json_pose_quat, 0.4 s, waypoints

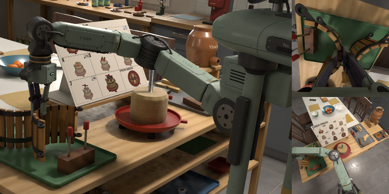R 686 373 155, 0 0 -100, 91 41 0, 11. Base. Camera -509 1033 657, 70 -64 -31, -65 -75 8
{"arm": {"position": [0.686, 0.373, 0.155], "rotation": [0.002, 0.543, 0.839, 0.000], "gripper": 0.011}, "base": [0.000, 0.000, 0.000]}

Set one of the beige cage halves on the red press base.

{"arm": {"position": [0.743, 0.240, 0.227], "rotation": [0.001, 0.570, 0.821, 0.000], "gripper": 0.000}}
